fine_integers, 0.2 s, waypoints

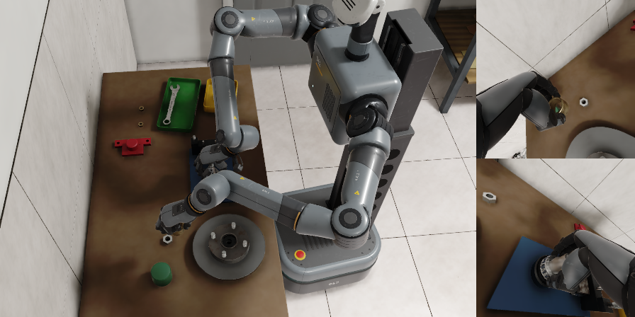R 492 26 58, 1 0 -100, 92 -39 1, 41, tips 11 15 123, 26 73 124, 6 73 124, -14 43 56. L 634 257 161, -1 0 -100, -99 15 0, 32, tips 17 -23 123, 26 -71 124, 6 -70 125, -14 -43 56. Base. Camera 638 984 1426, -15 -58 -80, -97 23 1
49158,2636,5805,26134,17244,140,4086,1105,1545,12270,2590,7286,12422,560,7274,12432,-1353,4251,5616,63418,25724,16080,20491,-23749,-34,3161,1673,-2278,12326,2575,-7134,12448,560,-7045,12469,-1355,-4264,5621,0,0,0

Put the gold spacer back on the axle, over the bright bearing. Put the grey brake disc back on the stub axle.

49376,2627,5800,26189,17288,-87,4480,1070,1278,12285,2595,7538,12440,560,7504,12443,-1343,4255,5609,63491,25749,16008,20485,-23741,-44,1659,1873,-5178,11426,2475,-5535,12043,560,-5545,11869,-1337,-4223,5625,3,0,6
